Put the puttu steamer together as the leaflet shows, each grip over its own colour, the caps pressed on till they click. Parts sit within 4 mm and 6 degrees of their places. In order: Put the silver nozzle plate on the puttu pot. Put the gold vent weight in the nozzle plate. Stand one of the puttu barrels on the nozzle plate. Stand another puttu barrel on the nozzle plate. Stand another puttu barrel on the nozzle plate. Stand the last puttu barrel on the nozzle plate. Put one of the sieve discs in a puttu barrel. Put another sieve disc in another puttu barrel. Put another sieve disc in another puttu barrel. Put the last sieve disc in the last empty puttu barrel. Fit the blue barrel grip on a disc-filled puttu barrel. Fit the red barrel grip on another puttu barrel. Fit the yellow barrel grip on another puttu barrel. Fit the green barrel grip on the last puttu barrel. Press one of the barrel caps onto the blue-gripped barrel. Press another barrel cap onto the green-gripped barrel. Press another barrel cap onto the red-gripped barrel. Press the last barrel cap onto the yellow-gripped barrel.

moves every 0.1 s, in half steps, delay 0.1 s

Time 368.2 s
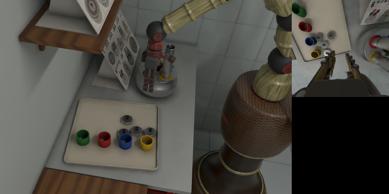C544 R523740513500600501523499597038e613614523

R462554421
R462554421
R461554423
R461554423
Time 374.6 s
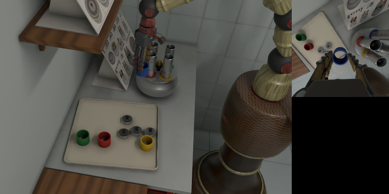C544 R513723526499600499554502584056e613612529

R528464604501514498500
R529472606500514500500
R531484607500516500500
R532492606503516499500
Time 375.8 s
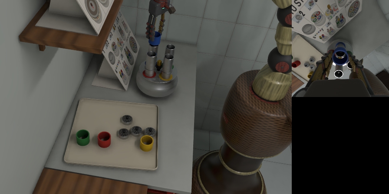C544 R528717581499600500572501570056e622609547

hold
hold
hold
hold
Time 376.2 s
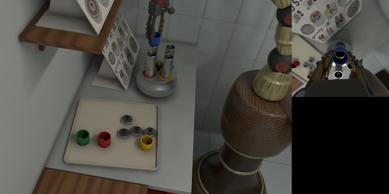C544 R528718582499600500572500570056e621609548

R502496497
R501496494
R502496492
hold
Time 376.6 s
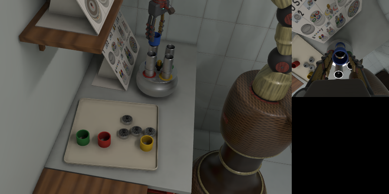C544 R528718581499600500572500570056e621609547

R504496498
hold
hold
hold
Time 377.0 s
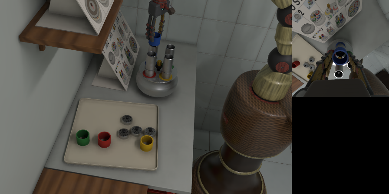C544 R528718581499600500572501570056e621609547

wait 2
R503502499
R503508499502500501500
R503512499
R504512498
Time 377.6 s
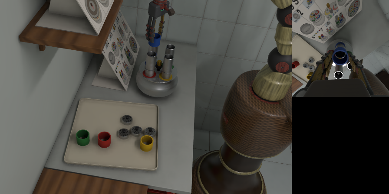C544 R528719581499600500572500570056e621610547

R504516498
R504522498
R503534499
R503544499
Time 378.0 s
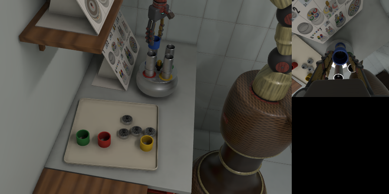C544 R528724581499600501572500570056e620611548

R504550498
R504552498
R504546498
R503536499
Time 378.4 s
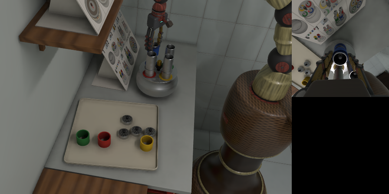C544 R528736581499600500572500570056e616614549

R501522498
R504516498
hold
hold
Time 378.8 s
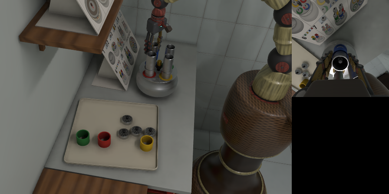C544 R528741581499600501572500570056e614616550

hold
R503498499500500500511
hold
hold
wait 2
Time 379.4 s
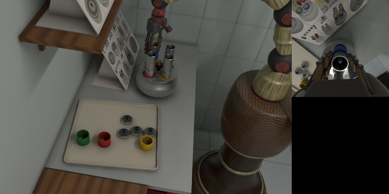C544 R528741581499600501572500570056e614616550

hold
hold
hold
R502482497
R502464497
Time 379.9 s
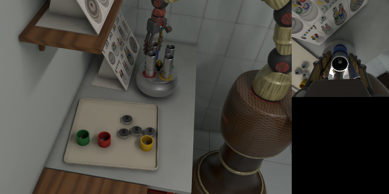C544 R528741581499600501572500570067e614616550

R501444498
R502432497
R499430490
R497438477498500499500
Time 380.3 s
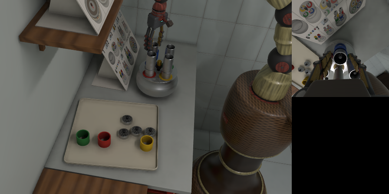C544 R528734581499600501572500570067e617613549

R492452454498500499500
R483460433
R477474411
R472486399500498500500
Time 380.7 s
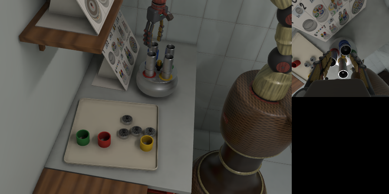C544 R526721572499600500572501570067e620610544

R470502395
R464514397500498500505
R462526400
R461536402
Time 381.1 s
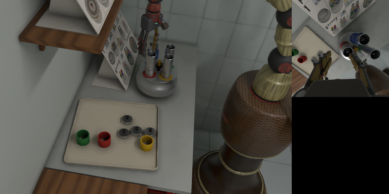C544 R519721550499600501571500571067e616611537

R459542406497498501500
R459546410
R457550413
R457552413499498502500
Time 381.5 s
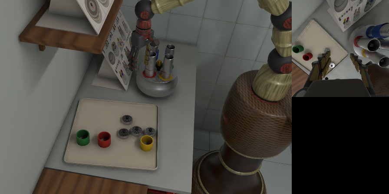C544 R511729532500600501570500571072e606617530

R456554415
R458554416
R457556418498498503500
R455554417
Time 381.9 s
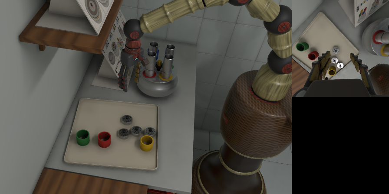C544 R500742511500600501570499572072e595627521

R455554417499498502500
R455554417
R457556418
R456554420496498502500
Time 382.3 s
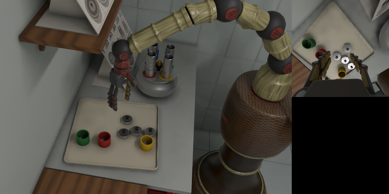C544 R490754493500600501569499573072e585639512

R459554423
R460550429
R467542437499500502500
R473532450
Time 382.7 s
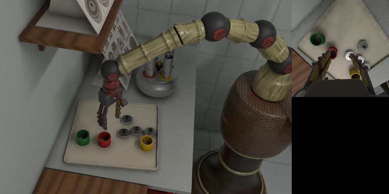C544 R482765478500600500568500573072e576655503

R483524469
R490514485
R499506495
hold
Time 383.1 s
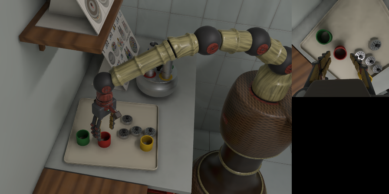C544 R477772468500600500568500573072e572665498

hold
hold
R501498503
hold
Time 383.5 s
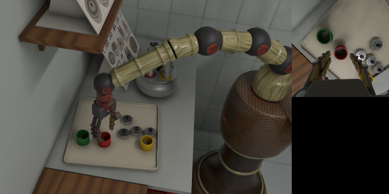C544 R477773467499600500568501573072e572666498

R502498504500500500497
R504504505500498500500
R504514505
R504526505
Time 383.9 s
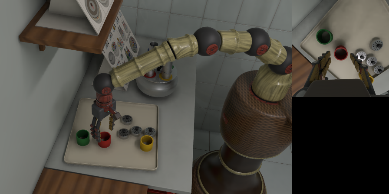C544 R477774467499600500568500574072e572666498

R502532504499500502491
R502528504
R502520504
hold
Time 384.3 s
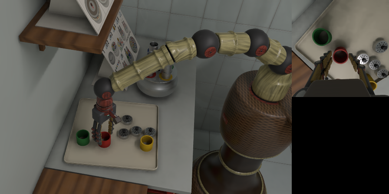C544 R477780468499600500567501574063e571669498

R503500502
hold
R503496502500500500460
R503496502500500500460
R503496502500500500460
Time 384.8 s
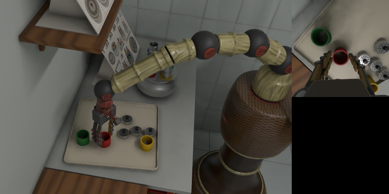C544 R477782468499600500567501574063e571670498

hold
R502496504500500500460
R502496504500500500490
R502496504500500500490
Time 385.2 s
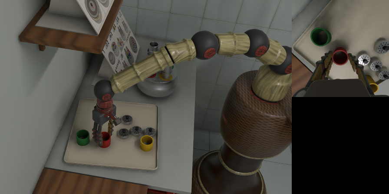C544 R477782468499600500567501574056e571670498

R503496502500500500490
hold
hold
hold
